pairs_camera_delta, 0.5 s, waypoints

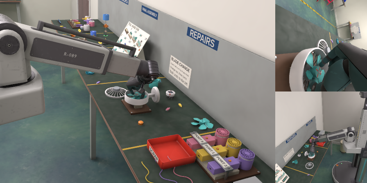R -4 13 1422, 19 63 76, -85 -28 45, 23, tips 15 17 122, 15 73 123, 6 36 87, -9 31 78, -18 32 70. Base. Camera 712, 7 -90 -44

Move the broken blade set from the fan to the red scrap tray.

position x=-1 y=+0 z=+0 grip=-8 thumb thumb_x=+0 thumb_y=+8 thumb_z=+0 index index_x=-1 index_y=-2 index_z=+0 middle middle_x=+1 middle_y=+0 middle_z=+0 ring ring_x=+1 ring_y=+0 ring_z=+0 little little_x=+1 little_y=+0 little_z=+1 | base forward=+0 left=+0 turn_left=+0.0
